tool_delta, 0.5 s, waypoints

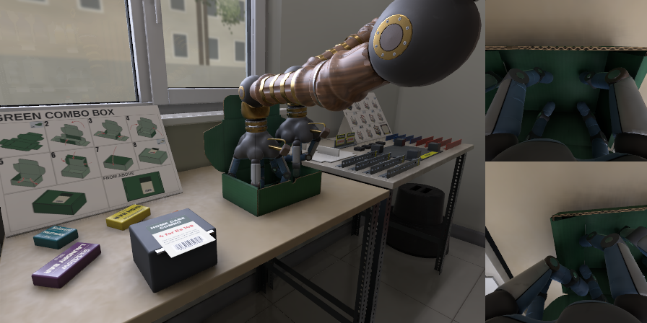R 174 254 807, 7 100 5, -97 6 23, 2, tips 0 35 122, 45 4 181, 1 56 179, -30 0 179. L 45 283 723, 5 100 4, -14 5 -99, 78, tips 0 49 179, 48 0 179, 0 -49 179, -48 0 179. Base. Camera 1067, 0 26 97, 100 1 0

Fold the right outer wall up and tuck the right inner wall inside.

R497498511509492469498t500500500i481489494m499497499r499500500 L503502518505505501499t500500501i500500500m499499500r486497504 B500500500
